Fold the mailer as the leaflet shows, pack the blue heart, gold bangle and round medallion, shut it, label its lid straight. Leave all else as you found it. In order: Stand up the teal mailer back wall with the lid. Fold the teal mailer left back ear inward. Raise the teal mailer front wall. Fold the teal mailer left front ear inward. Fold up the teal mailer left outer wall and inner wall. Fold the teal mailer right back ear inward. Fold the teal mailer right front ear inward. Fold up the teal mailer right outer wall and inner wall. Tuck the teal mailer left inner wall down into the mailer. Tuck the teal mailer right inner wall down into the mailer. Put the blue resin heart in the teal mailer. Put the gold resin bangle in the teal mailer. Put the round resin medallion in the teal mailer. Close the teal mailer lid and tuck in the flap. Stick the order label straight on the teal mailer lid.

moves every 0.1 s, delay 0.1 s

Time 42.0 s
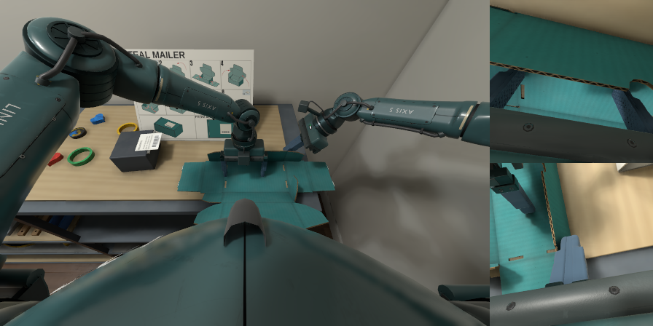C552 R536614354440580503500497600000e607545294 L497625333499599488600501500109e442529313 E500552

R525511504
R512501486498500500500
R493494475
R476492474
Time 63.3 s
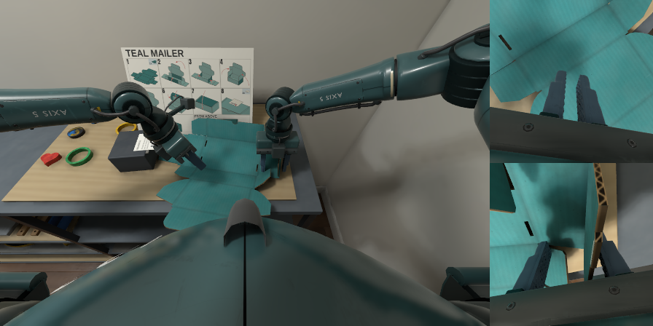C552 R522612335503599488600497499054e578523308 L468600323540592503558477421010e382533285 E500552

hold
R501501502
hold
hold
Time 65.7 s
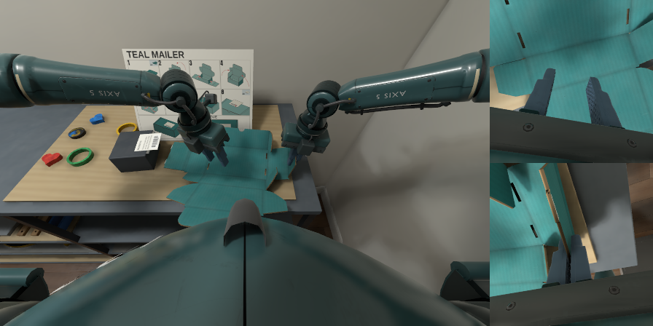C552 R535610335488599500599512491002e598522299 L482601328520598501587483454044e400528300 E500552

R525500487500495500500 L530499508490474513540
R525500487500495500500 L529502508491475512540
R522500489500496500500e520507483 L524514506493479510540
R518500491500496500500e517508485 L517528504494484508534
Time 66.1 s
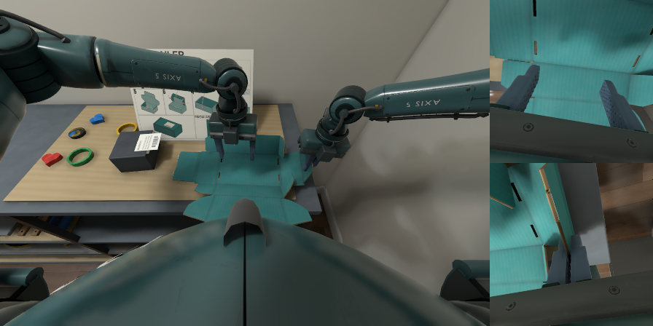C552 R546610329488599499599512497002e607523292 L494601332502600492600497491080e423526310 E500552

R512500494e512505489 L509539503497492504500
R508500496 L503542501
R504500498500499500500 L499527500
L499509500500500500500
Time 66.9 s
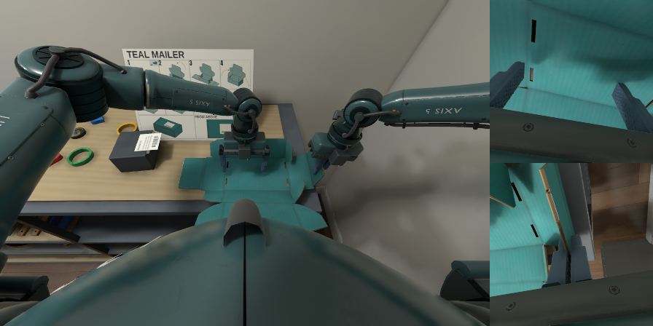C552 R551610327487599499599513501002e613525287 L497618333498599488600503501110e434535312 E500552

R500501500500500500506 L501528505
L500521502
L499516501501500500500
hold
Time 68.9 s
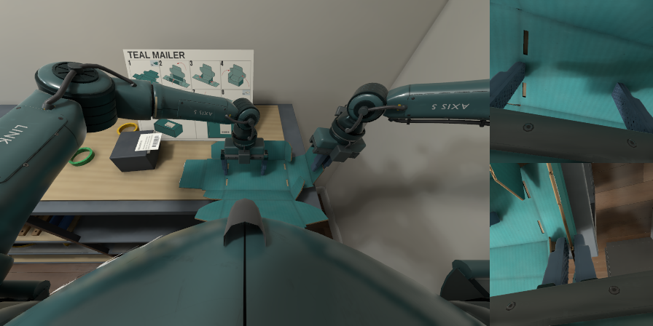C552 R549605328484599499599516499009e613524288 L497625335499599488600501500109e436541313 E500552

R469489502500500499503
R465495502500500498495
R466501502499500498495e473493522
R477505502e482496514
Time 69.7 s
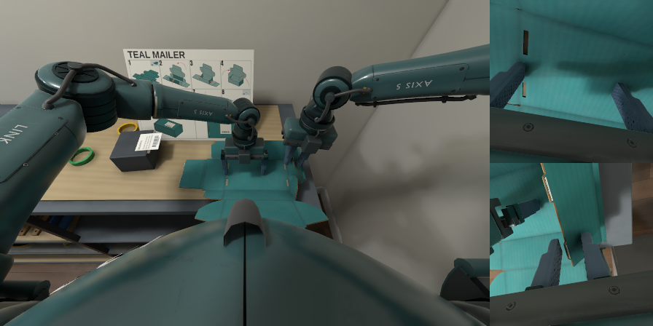C552 R532597328485599499599515499030e604518295 L497625335499599488600501500109e436541313 E500552

R519466513500500505500
R514480510
R506494505
hold
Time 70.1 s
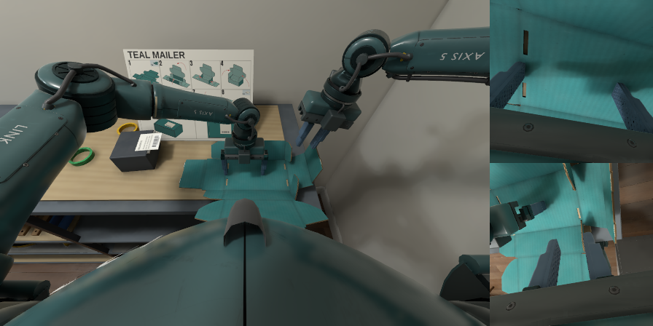C552 R538586332480598500598520499029e609517290 L497625335499599488600501500109e436541313 E500552

hold
hold
hold
R500503502
hold
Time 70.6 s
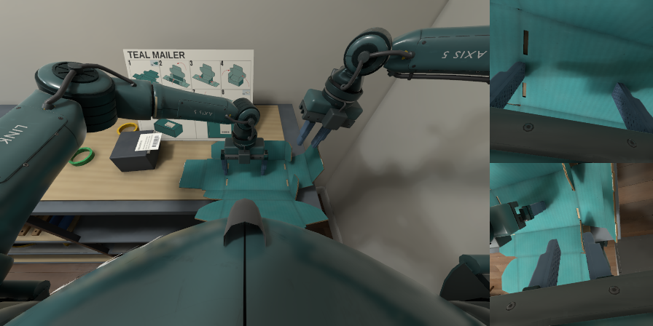C552 R538585332480598499598520499029e609517290 L497625335499599488600501500109e436541313 E500552

hold
hold
L500494501
R497504503499500499520 L498474501500502501460
R479517507493499491500e468511531 L486461501504513494460e470472497
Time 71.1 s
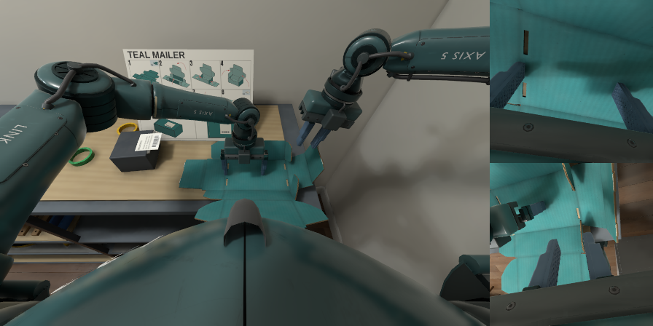C552 R538586332480598499598520499029e609517289 L497624335499599488600501500110e436540313 E500552

R459533509488499483500e438521552 L470462498508524487460
R459552508490499485500 L456470497511533481460
R474564505495499491500 L451476494512538478460
R489568501498500497500 L454478485514540479460
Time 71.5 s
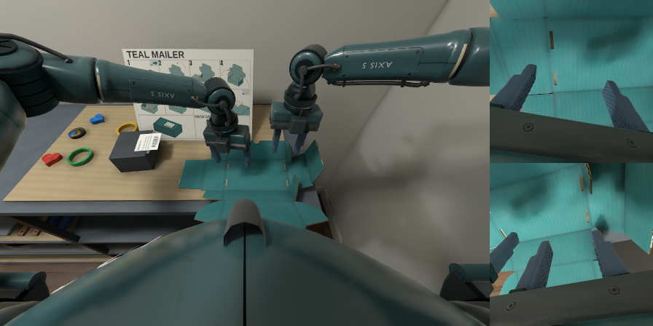C552 R526599334497599487600503499049e590524304 L487609333513599496594486469078e415530307 E500552

R495564500 L459482476516539481460
R498549500 L464491465518539484460
R499531500 L469501456519539486460
R500514500 L474516453519537488460e461514444
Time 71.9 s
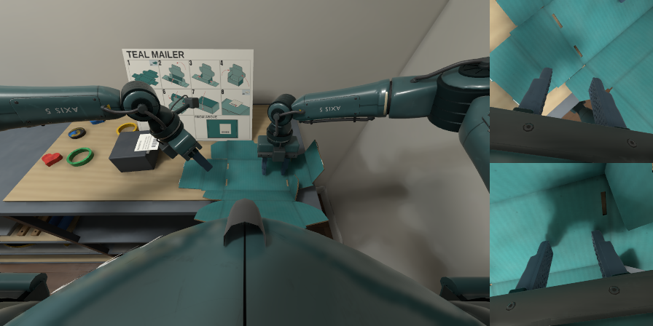C552 R522624335500599484600500499049e581538309 L469601323542591503554477419042e383534286 E500552

L477530458517533489466
L489536471513526491500
L503536483509518494500
L518533496504510497500
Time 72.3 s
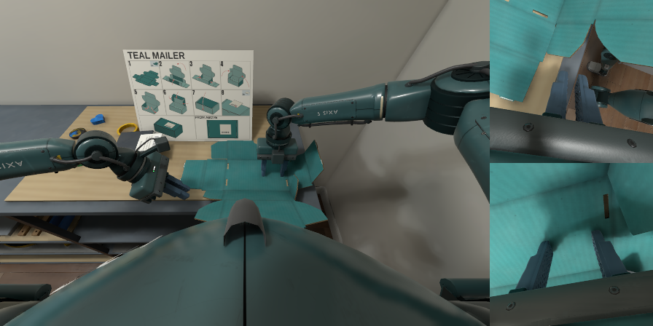C552 R522625336500599485600499499049e581539310 L461611306558581501509496400006e371541267 E500552

L526529505501504499500
L520518506
hold
L500501503
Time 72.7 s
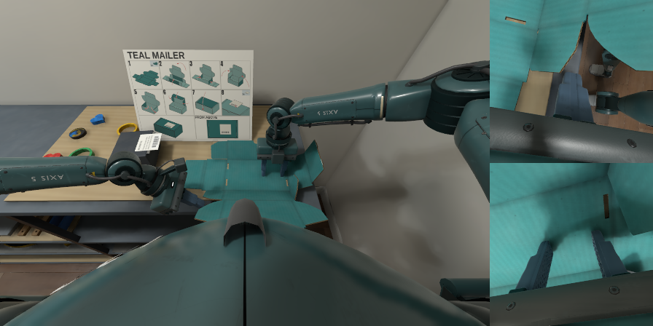C552 R522625335500599485600499499049e580539310 L469622305560580499499500400000e375547275 E500552

hold
L501499504
L506491514
L514481526
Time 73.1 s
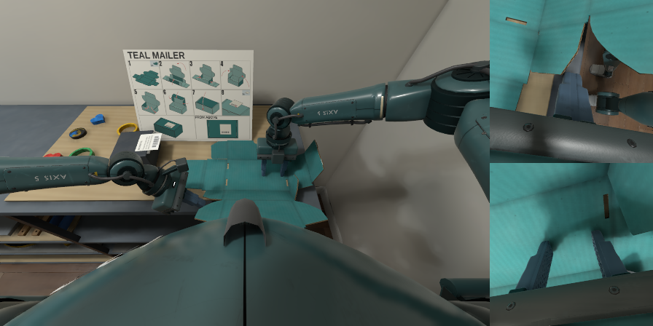C552 R522625336500599485600499499049e581539310 L469622306560580499499500400000e376547275 E500552

L524479529e516491526
L532482526
L538492518
L540501510
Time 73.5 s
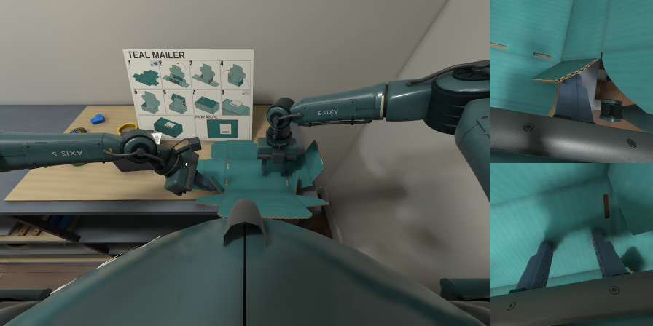C552 R522625336500599485600499499049e581539310 L478614316560580499499500400000e382544285 E500552

L538508501
L533510495500499499500
L521508494
L505503498
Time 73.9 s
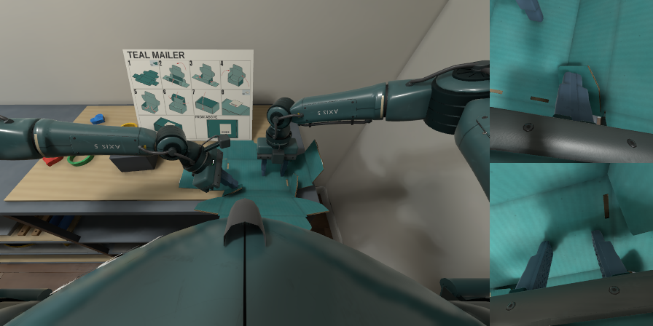C552 R522625336500599485600499499049e581539310 L493616317560580499500500400000e393547296 E500552

L480494506
L457486513
L446483520500499500500e466488469
L448485526500498500500e474490473
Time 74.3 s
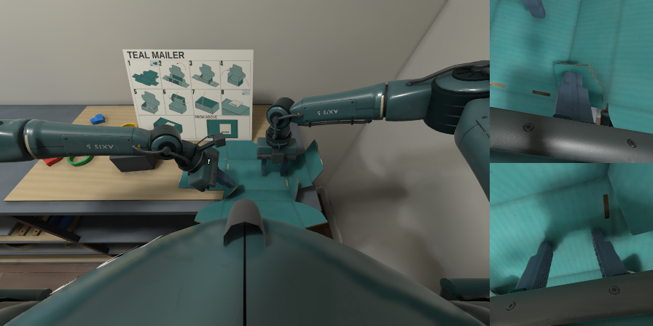C552 R522625336500599485600499499049e580539310 L487613318560580500500500400000e388545291 E500552

L459494539499494500500e487495486
L470504553499490500500
L476510560499487500500
L479512562500487500500
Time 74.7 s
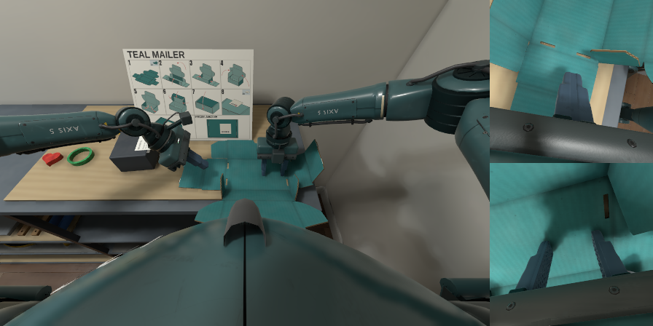C552 R522624336500599486600499499049e581538310 L469610334560580505509500400000e382543285 E500552

L486515560500489500500
L495517556500492500500
L511519539
L525519519500498500500
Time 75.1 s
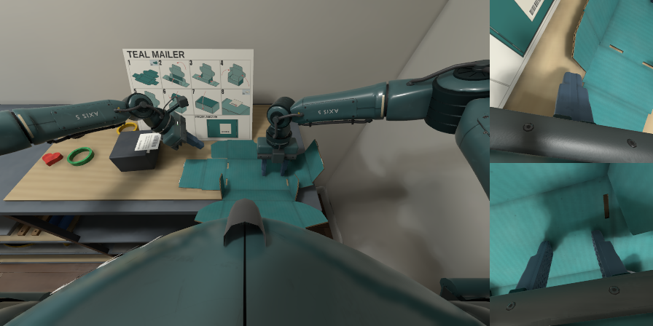C552 R522624336500599485600499499049e581538310 L462615358559580514524499403000e390548293 E500552

L525508494
L518493474e491484496
L520484469e490479496
L531486473500500501500
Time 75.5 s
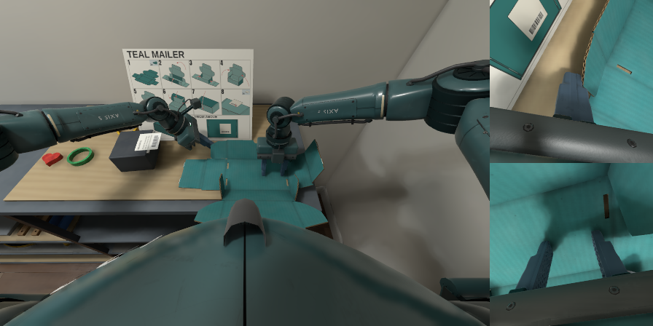C552 R522625336500599485600499499049e581539310 L472617355559580515526500403000e393546295 E500552

L540494483
L543502491
L540509501
L534510511
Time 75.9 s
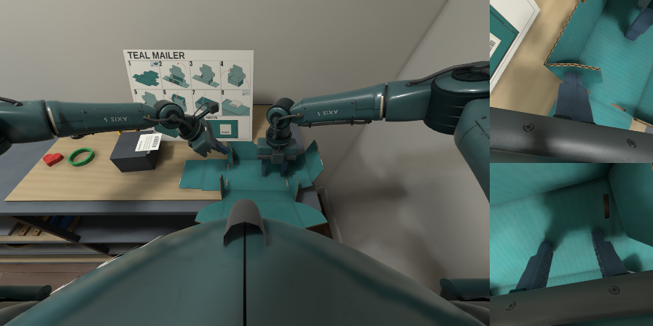C552 R522625336500599485600499499049e580539310 L486614349558580516526500403000e398544299 E500552

L521508511
L506502506
L482492501
L461483499500499500540
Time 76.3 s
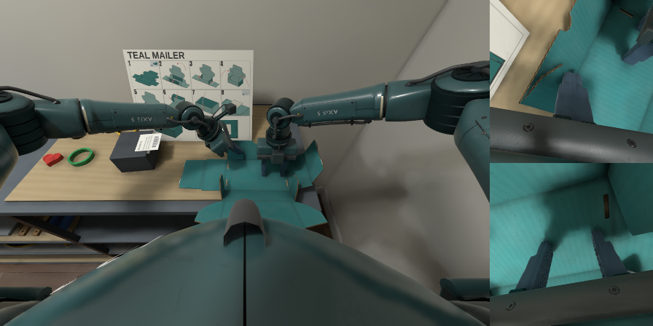C552 R522625336500599485600499499049e580539310 L495617351558580515526500403000e406546304 E500552

L449480497497494501540
L449482495493488503540e468478478
Re499508500 L460492492488477507540e482470486
L472502489483467509535e496469496
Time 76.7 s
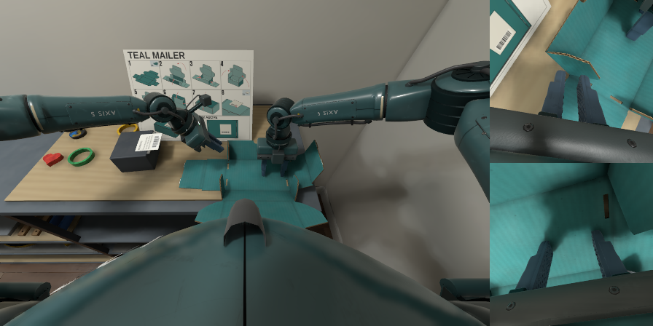C552 R522625336500599485600499499049e581539310 L476609349555582517534496406021e392540295 E500552

L478508487480461511500
L478509486479458512500
L478510486478456512500
L478511485478456512500
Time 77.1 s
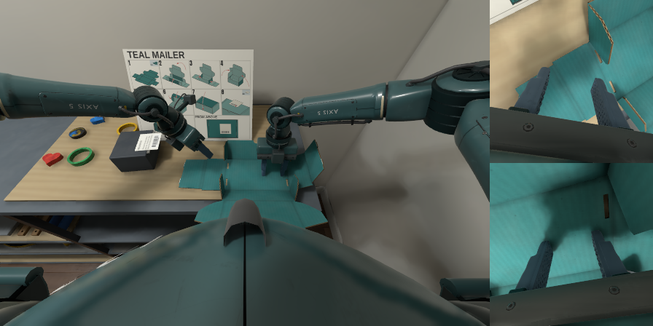C552 R522625336500599485600499499049e581539310 L465610343532593517579484440056e392528295 E500552

L476519485481462511500
L474529485486472508500
L480534489492484504500
L490530496497494502500
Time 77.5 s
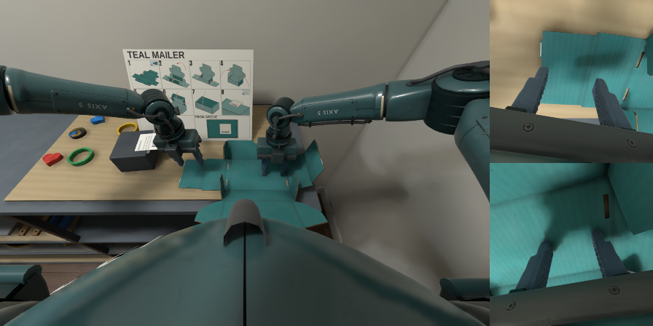C552 R522625336500599485600499499049e581539310 L455617336511599502599489494056e395527297 E500552

L497519500
hold
hold
L506503503
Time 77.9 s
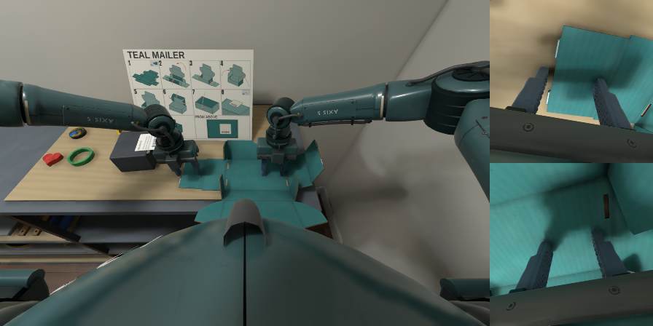C552 R522625336500599486600499499049e580539310 L452625334509600500600491500056e395531298 E500552

L511502504
L511502504
L506502503
L505500503500500498500
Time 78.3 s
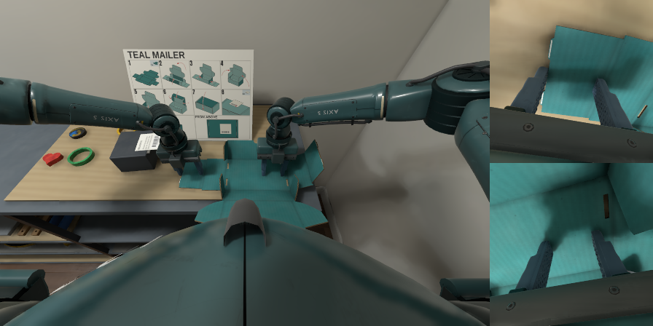C552 R522625336500599486600499499049e581539310 L454625335508600500600492500057e398531300 E500552

L505499503
L506496503
L506492503
L507489503
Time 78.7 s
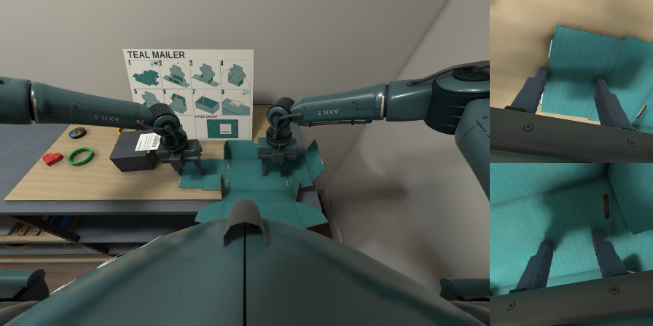C552 R522625336500599486600499499049e581539310 L455624335508600500600492501057e398530299 E500552

L509486502500501497500
L511483502500501493500
L513482502500501489500
L517483502500501484500
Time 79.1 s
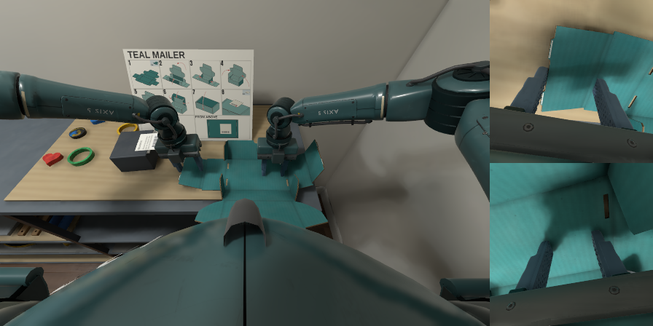C552 R522625336500599486600499499049e581539310 L456619335510599499599490501057e396529298 E500552

L519485502500500480493
L515493502500500479500
L507501502500500480483
L503507502500501484500
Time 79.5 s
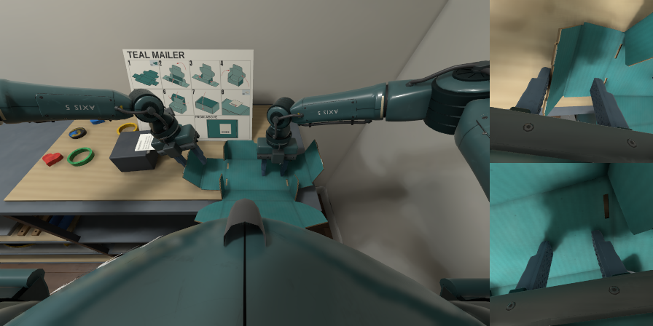C552 R522625336500599486600500499049e581539310 L461613335534594499594466501051e389532293 E500552

L502511502500500488477
L500512502500500492500
L497511502500500494482
L497506502500500496500
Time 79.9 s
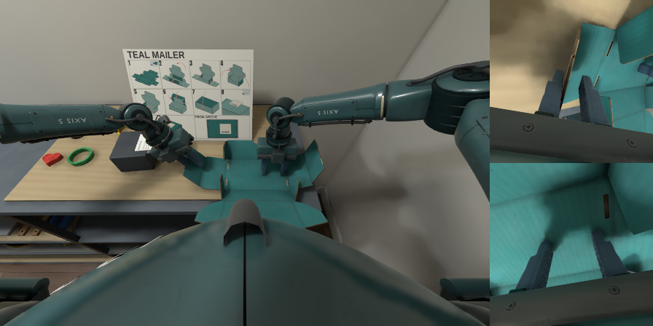C552 R522625336500599485600499499049e581539310 L462616335551586500586449500019e384539288 E500552

L498500502
L501489502500500503497
L507478502500500508500
L515470502500499513505
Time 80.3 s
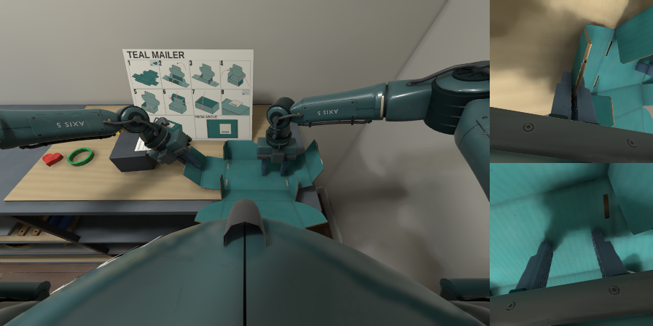C552 R522625336500599485600500499049e581539310 L462615335553585500585447500002e384539287 E500552

L524467502500499517500e529462525
L534471502500500518500
L541481501500500517500
L542491501500500516497
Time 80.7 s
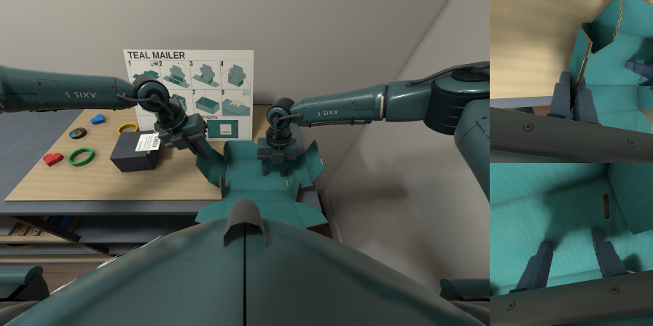C552 R522625336500599485600499499049e581539310 L472603335533594500594467500006e395526297 E500552

L538499500500500514503
L525502500
L509502501499500502500
L501501501
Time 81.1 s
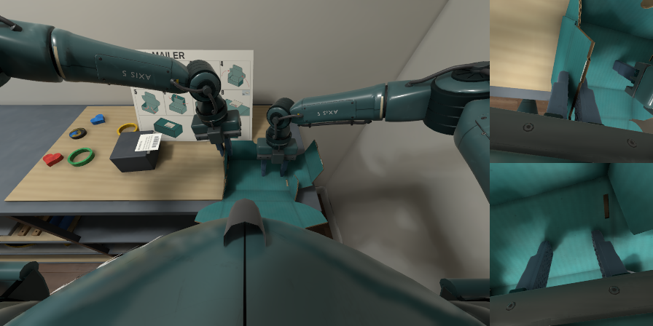C552 R522625335500599485600500499049e580539310 L485601335514599501599486500009e414520306 E500552

L500498501500501498521
L495481501501508496500
L487464502503518495540
L484462499506533496540
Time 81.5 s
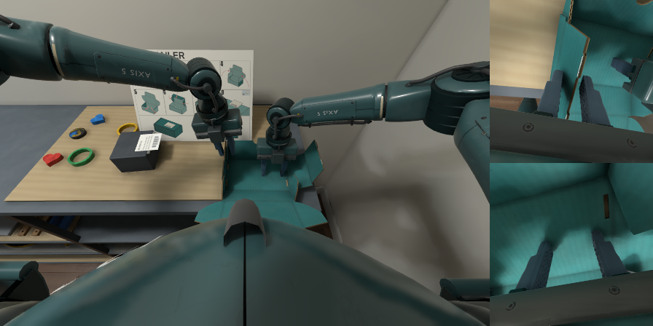C552 R522625336500599485600500499049e580539310 L485597334515599500599485495027e412519306 E500552

L486473495510546499540e478493486
L493485490514552502540e486494490
L499493485516552504540e490496493
L503497483517551505540e491497494
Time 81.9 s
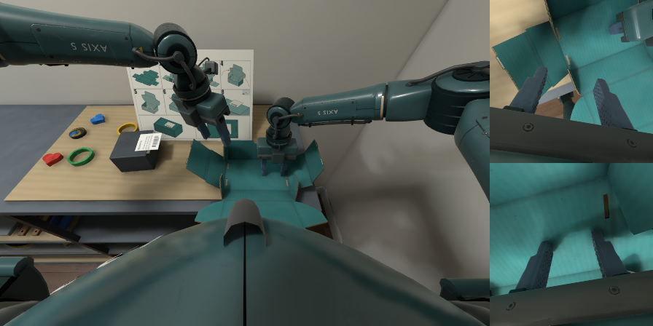C552 R522625336500599486600499499049e581539310 L480584332519598504577488438063e403515300 E500552

L503501484517550504538e494499495
L503514487515544504500
L502530491512534503500
L501548495506519502500
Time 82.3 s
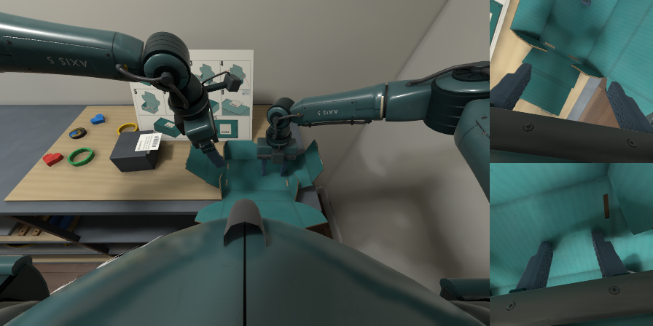C552 R522625336500599486600499499049e581539310 L481585324520597515517512402099e400515298 E500552

L500554500
L501537502
L500514502
hold
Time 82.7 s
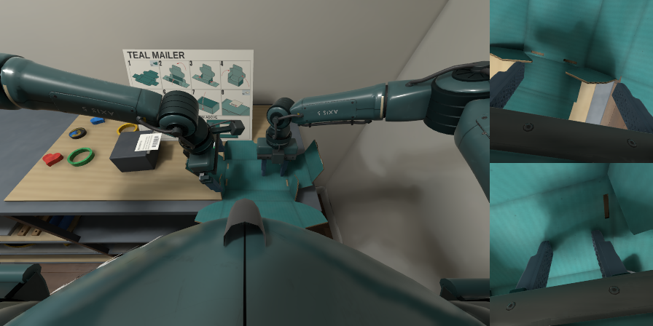C552 R522625335500599485600499499049e581539310 L482603322521596517500517401110e401525301 E500552

hold
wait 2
L500501503
L501502504
L501502504
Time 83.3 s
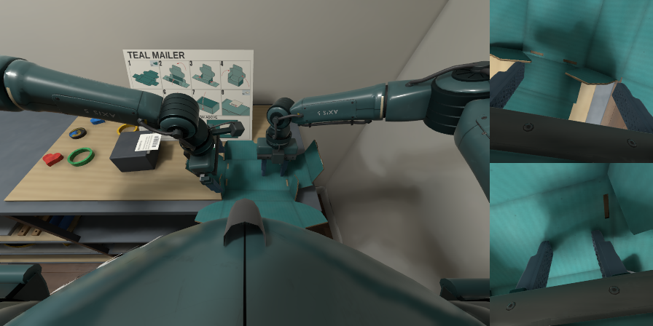C552 R522625336500599486600499499049e581539310 L482604322521596517500517401110e401525301 E500552

hold
hold
L500503502
L500511501
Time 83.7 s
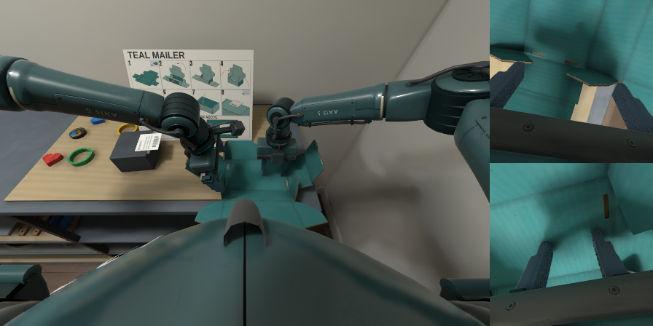C552 R522625336500599486600499499049e581539310 L482604323521596517500517401110e401525301 E500552

L500519501e503507503
L500516501
L499507503
L500499512
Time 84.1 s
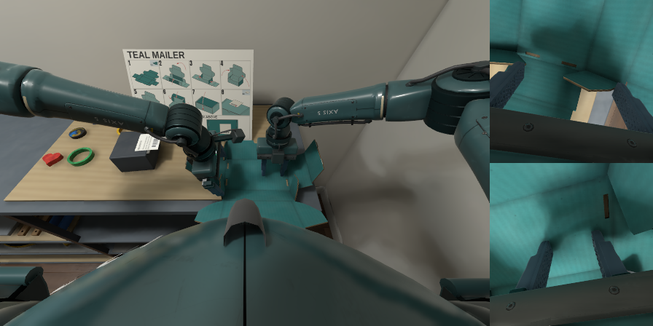C552 R522625336500599486600499499049e581539310 L482609322521596517500517401110e402527302 E500552

L500497521
L501499525500500500500
L500502523500500500500
L500504522
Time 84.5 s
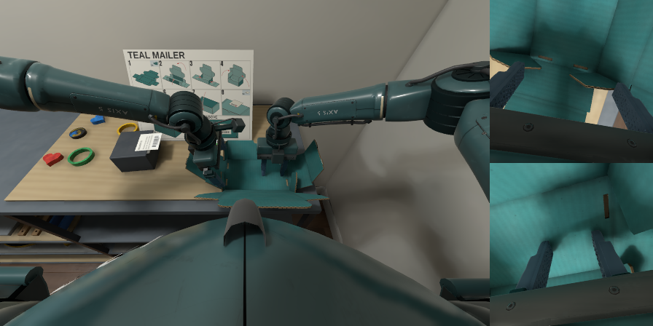C552 R522625336500599486600499499049e581539310 L482607329522597515500515401110e403527303 E500552

L500506522501499501500
L499508522500499501500
L499509521
L499511520
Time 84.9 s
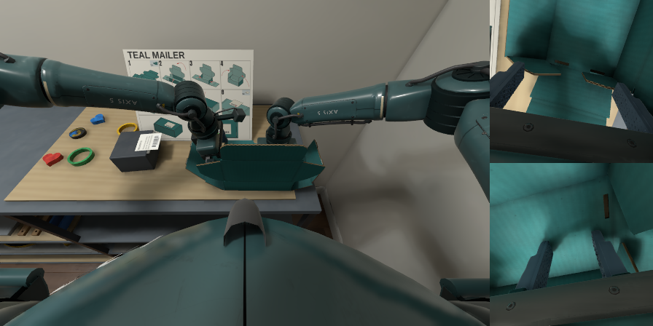C552 R522625336500599486600500499049e580539310 L482607337521597513501514401110e405528304 E500552

L499512518501499501500
L499511515
hold
hold
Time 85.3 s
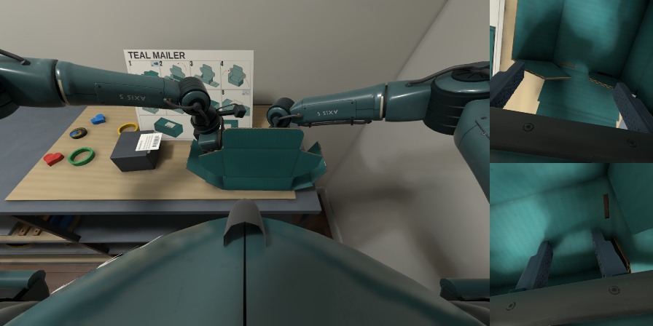C552 R522625336500599486600499499049e581539311 L483608341521597510501510400110e408530306 E500552

hold
L499508509504499500500e500499500
L499507508502498500500e502499501
L500509508499498500500e504502502
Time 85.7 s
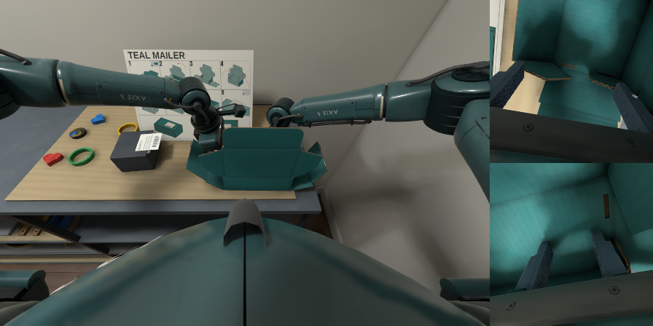C552 R522625336500599486600499499049e581539310 L483608341521597509501509400110e408530306 E500552

L500510507496499500500
L500509507497499500500
L500508505501499501497
L500507499
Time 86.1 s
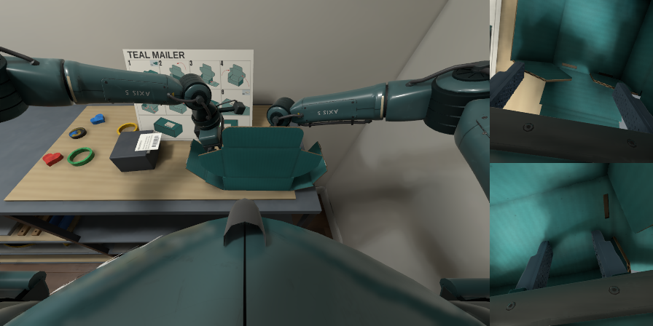C552 R522625336500599486600499499049e581539310 L482609342521598503502503400110e409531306 E500552

R501510500499500501490 L500507496501500501490
R501492501 L500507493500500500500
R501469501499500501475 L500508492500500500490
R506443502501500502500e518467492 L500507489
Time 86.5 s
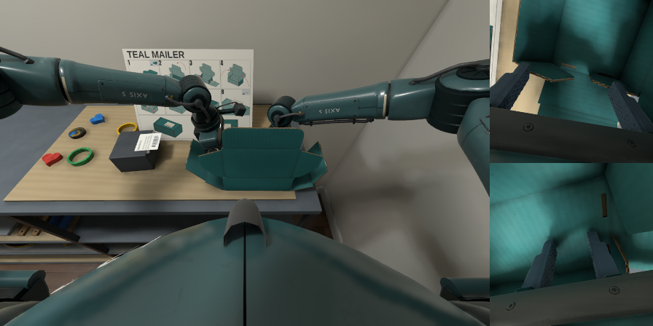C552 R522622335500599485600500499035e581538309 L483608340521597506502506400094e408530305 E500552

R517434502503500505500e531462484 L499508489497501501489
R535441505506501514500e556470467 L499509490495501501500
R552453508509502522500e574486449 L500509491494501501488
R565471507509502523500 L500510490491501501500
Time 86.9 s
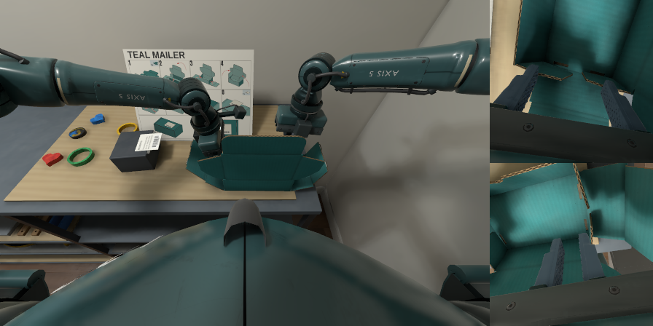C552 R533597337486599492599514498020e596525302 L483608337522598504501504400074e408529305 E500552

R570489504505501520500 L500510491489501501491
R560510502502500516500 L499510494
R545526502501500514500 L499509498496500500500
R517540502500500511500
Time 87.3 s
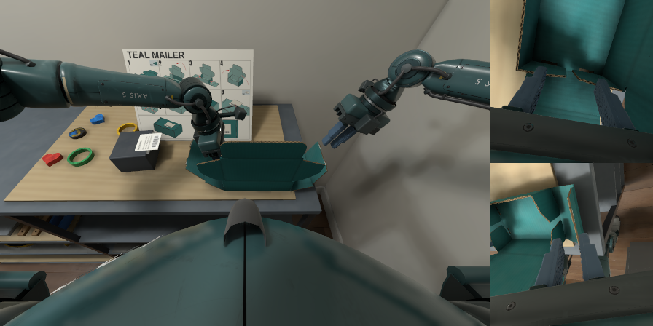C552 R559594338459591500591541499020e621530278 L483609334521598496500495400060e408531305 E500552

R493547502500500508500
R486535501
R493515501
hold
